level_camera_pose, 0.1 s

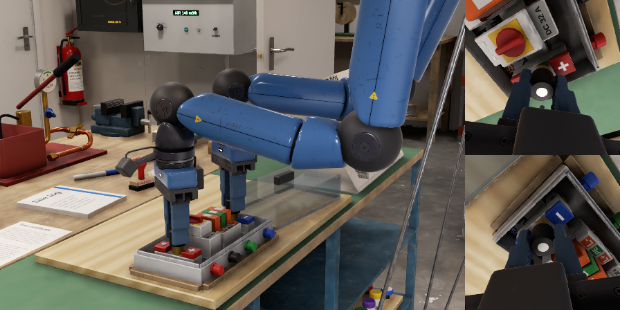R -5 406 1227, -1 100 0, 44 0 -90, 28. L -101 407 1062, 0 100 0, 36 0 -93, 28. Base. Camera 498, 0 25 97, 100 1 0
R499602557499600500544500410028 L475602516500600500536500407028 B500500500

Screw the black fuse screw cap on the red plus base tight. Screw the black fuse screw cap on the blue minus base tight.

R499602557500600500545500411024 L475602516500600500537500407024
